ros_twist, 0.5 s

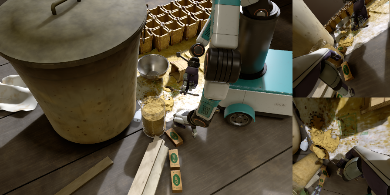R 281 109 103, 12 98 -15, 3 -16 -99, 0, tips 15 41 121, 24 53 121, 6 55 122, -8 29 64, -17 31 56. L 242 346 118, 0 0 -100, -76 65 0, 93, tips 15 10 122, 24 -103 119, 7 -105 122, -9 -31 78, -18 -32 70. Camera 185 1193 1204, 18 -67 -72, -98 -21 -4

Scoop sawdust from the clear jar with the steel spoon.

right_twist: {linear: {x: -0.008, y: -0.015, z: 0.056}, angular: {x: 0.04, y: -0.08, z: 0.05}}
right_gripper: {position: 0.000}
right_thumb: {thumb_x: 0.000, thumb_y: 0.000, thumb_z: 0.000}
right_index: {index_x: 0.000, index_y: 0.000, index_z: 0.000}
right_middle: {middle_x: 0.000, middle_y: 0.000, middle_z: 0.000}
right_ring: {ring_x: 0.000, ring_y: 0.000, ring_z: 0.000}
right_little: {little_x: 0.000, little_y: 0.000, little_z: 0.000}
left_twist: {linear: {x: 0.004, y: -0.001, z: 0.000}, angular: {x: 0.00, y: 0.00, z: 0.00}}
left_gripper: {position: 0.093}
left_thumb: {thumb_x: 0.000, thumb_y: 0.000, thumb_z: 0.000}
left_index: {index_x: 0.000, index_y: 0.000, index_z: 0.000}
left_middle: {middle_x: 0.000, middle_y: 0.000, middle_z: 0.000}
left_ring: {ring_x: 0.000, ring_y: 0.000, ring_z: 0.000}
left_little: {little_x: 0.000, little_y: 0.000, little_z: 0.000}
